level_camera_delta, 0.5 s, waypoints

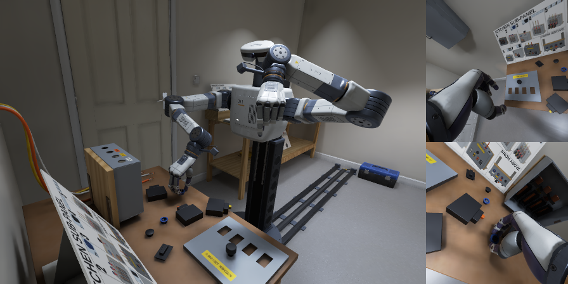R -104 452 739, 0 100 0, -72 0 -69, 21, tips 15 28 124, 24 63 126, 6 64 125, -10 40 60, -22 40 54. L 148 158 606, 0 100 0, 28 0 96, 26, tips 15 -19 125, 15 -75 125, 6 -43 74, -10 -40 66, -22 -39 59. Base. Camera 497, 1 32 95, 100 -4 0

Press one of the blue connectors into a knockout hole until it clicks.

R449392488500500500485t500505499i500497499m500498499r500501499l500500499 L500500500500500500501t500500500i500500500m500500500r500500500l500500500 B500500500
